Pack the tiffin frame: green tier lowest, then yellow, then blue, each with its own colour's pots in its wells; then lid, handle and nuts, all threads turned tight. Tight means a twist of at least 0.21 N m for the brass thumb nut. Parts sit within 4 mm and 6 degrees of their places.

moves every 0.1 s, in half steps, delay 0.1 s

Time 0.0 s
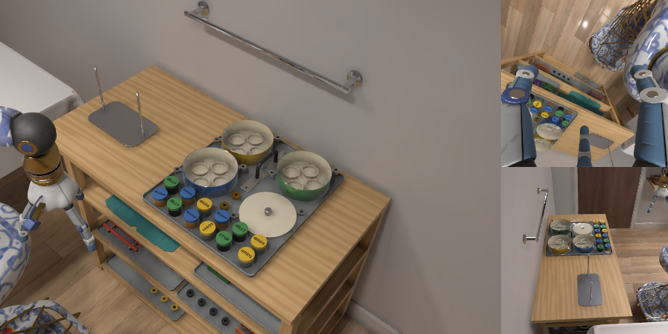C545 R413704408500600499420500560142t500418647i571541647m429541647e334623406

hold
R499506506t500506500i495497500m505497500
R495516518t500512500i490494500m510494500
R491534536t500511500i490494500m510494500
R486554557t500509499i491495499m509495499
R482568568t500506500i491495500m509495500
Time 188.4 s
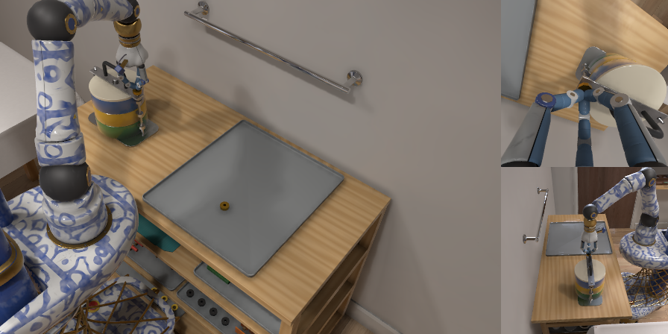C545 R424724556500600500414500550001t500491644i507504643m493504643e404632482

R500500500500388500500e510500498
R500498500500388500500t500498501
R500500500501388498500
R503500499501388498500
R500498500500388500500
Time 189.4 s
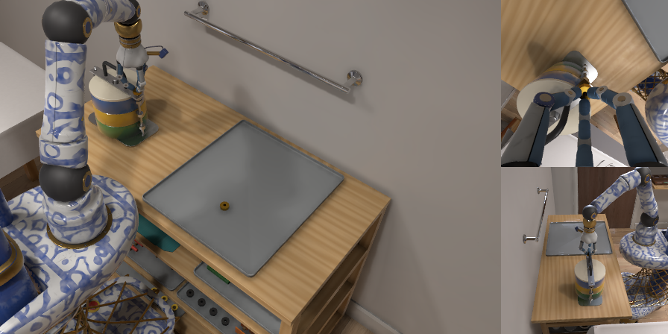C545 R424726556500600500454500411010t500486646i512506646m489506646e411632482

R500512500500606500500
R500512500500620500500i501502501
R500512500500622500500i501503502m498501502
R500512500500622500500
R500512500499624502500i501504502
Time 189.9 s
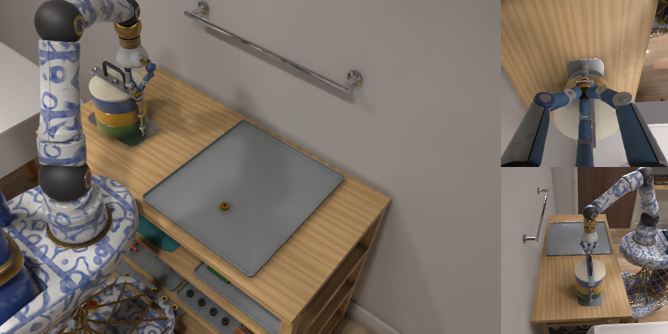C545 R424726556500600501400500494010t500486646i512505645m489507646e406632482

R500512500499624502500e477506510
R502512501497622501500i501505502m497501502e474508511
R500512500497622501500i501505503e477508510
R500512500500622500500i501506503e479506509
R500512500500622500500m496501503e477506510
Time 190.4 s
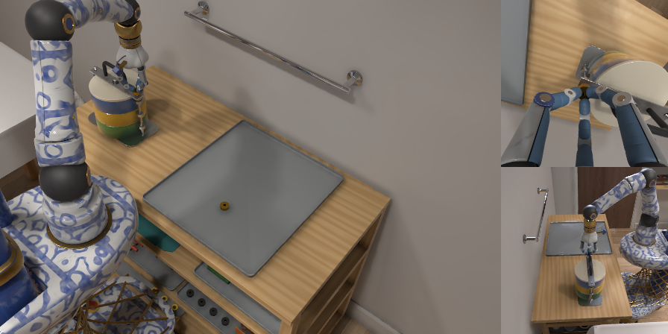C545 R424726556500600501450499587010t500486646i511505646m489506646e401633483

R502512501497622501500i502507503m496502503
R501512503497624501500
R499512502499624502500i502508503
R500512500500622500500
R500512500499622502500i503508503m495503503e470512514
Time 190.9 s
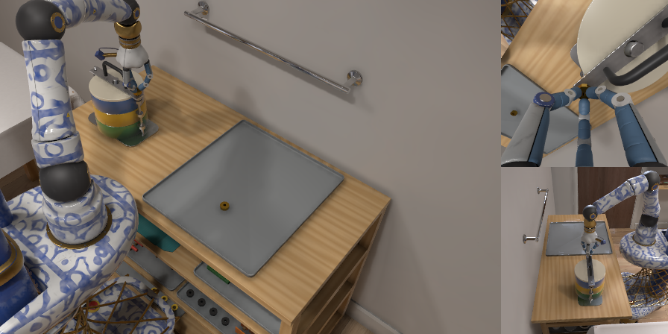C545 R424726556500600500556500583010t500486646i511506646m489506646e395634485

R500514500499622502500i503508503e467516516
R502514501499622502500i504508503e467516516
R502514501499624502500
R500514500499624502500
R500514500499622502500m494503503
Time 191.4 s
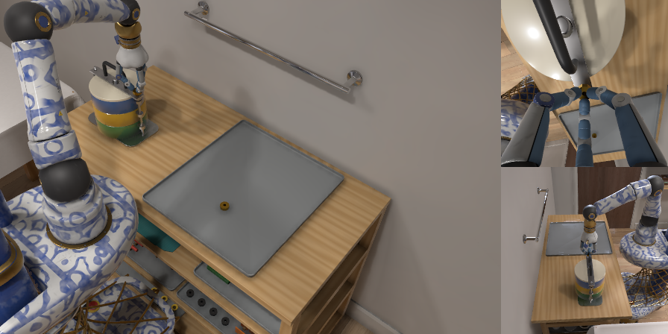C545 R424726556500600500599500486010t500486646i511506646m489507646e387637488

R500514500499622502500i505508503
R502514501497622501500e459528521
R502514501499622502500e458532523
R500514500500622500500i506508503
R501514498500622500500m494502503
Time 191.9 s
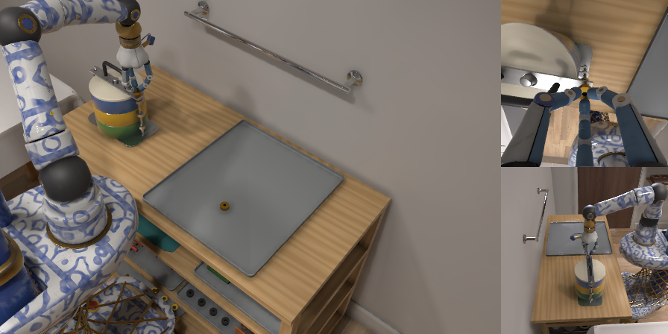C545 R424726556500600500532500405011t500486646i511507646m489507646e378643492

R500514500499622502500
R500514500499600502500
R500514500500554500500i507507504m493503503
hold
Rm493502504
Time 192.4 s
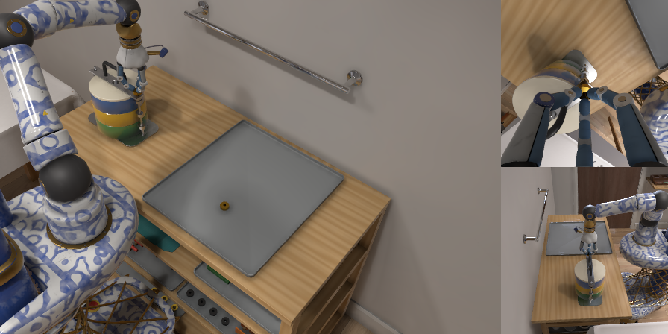C545 R424726556500600500466500406011t500486646i511508646m488507646e373648495

Ri508507504
R500508500m493502504
R500498500
R500494500500480500500i508506504
R497494501500434500500i501499501m493502503e514484491
R500496500501398498500i496495498m500500499
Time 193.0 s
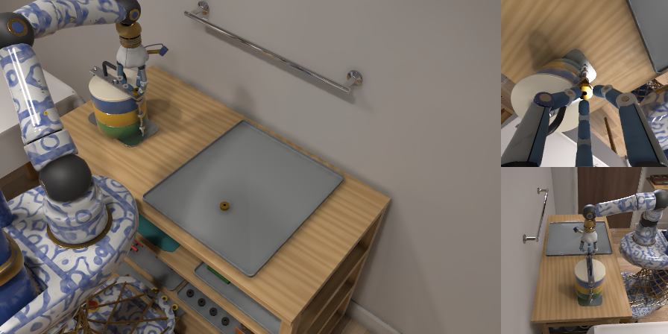C545 R424725556499600500487500401021t500486646i518513650m482509650e375646494

R500498500501384498500i494494497m505499497
R500500500500380500500m506498497
R500500500500380500500
R500498500501380498500e531480485
R500498500501380498500
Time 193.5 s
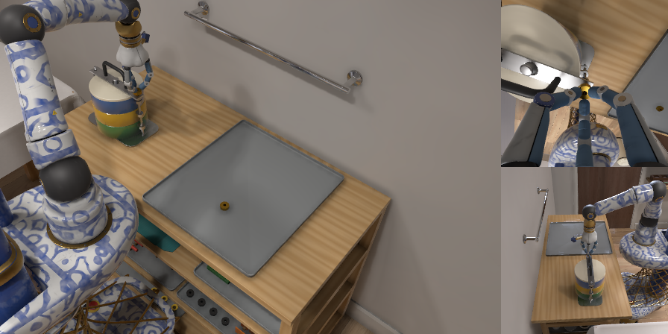C545 R424725556500600499583500444012t500486646i512508647m487507647e384639489

R500500500500380500500
R502500501500382500500
R500500500500382500500e526486489
R498500499500382500500
R500500500500380500500
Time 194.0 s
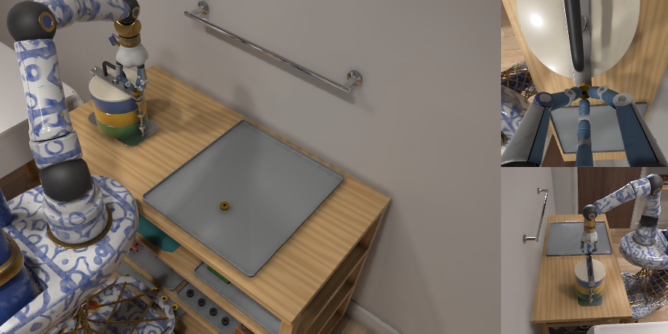C545 R424725556500600500587500549012t500486646i512508647m488507647e392635486

R503498499500380500500
R501498498500382500500
R500500500500382500500e517496493
R499500502500380500500
R500500500500380500500
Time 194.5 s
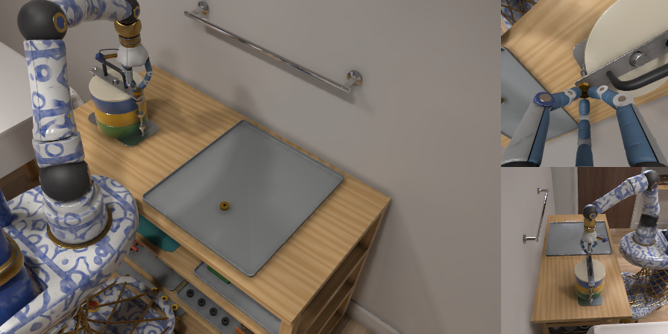C545 R424725556500600500494500600012t500486646i512508647m488507647e398633484

R501500498500382500500
R500500500500380500500
R500498500501380498500
R500498500501382498500e514496496
R500500500500382500500
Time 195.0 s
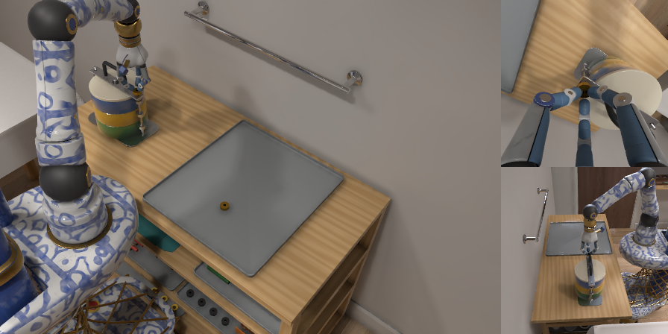C545 R424725556500600500408500540012t500486646i512508647m488507647e404632482

R500500500500380500500
R500500500500380500500
R500500500501380498500
R500500500501380498500
R501498498500382500500e510500498
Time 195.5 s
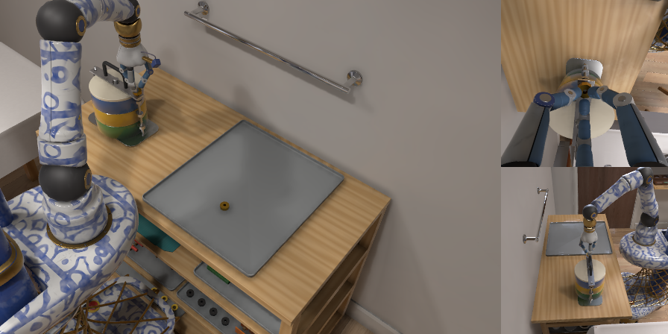C545 R424725556500600500424500435012t500486646i512508647m488507647e409632481

R500502500500404500500
R500512500500448500500
R500514500500508500500
R500508500500568500500
R500508500500606500500
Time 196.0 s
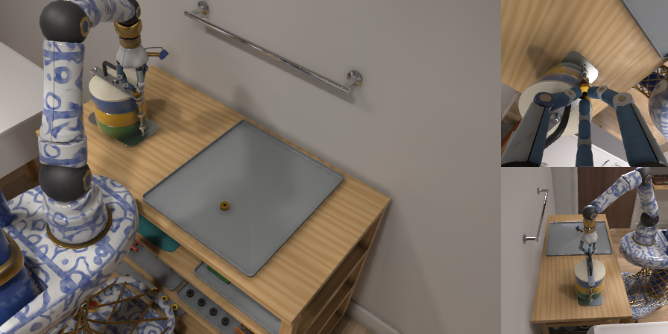C545 R424726556500600500441500420011t500486646i512506646m488507646e409632482

R500508500500620500500
R500508500500622500500
R500508500500622500500e477504508
R499508502499624502500m499500501e476504508
R499508502499624502500i499502501e477504508
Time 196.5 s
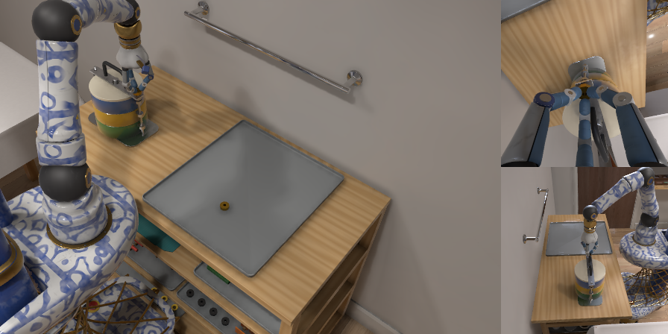C545 R424726556500600500401500517011t500486646i513505646m489507646e405632483

R500508500500622500500i499503501m498500501
R500508500500622500500i499504501
R502508501499622502500
R502508501499622502500m498501501
R500508500498622499500i500505501e472508510
